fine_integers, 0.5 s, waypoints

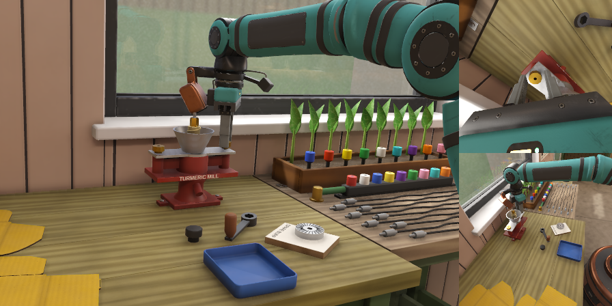R 863 170 139, 0 0 -100, -89 45 0, 35. Camera -184 552 372, 91 -34 -23, -34 -94 7
86334,16988,13896,16457,-26760,44,3492

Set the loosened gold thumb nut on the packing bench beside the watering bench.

86336,16961,13846,-1387,-31343,30,3493
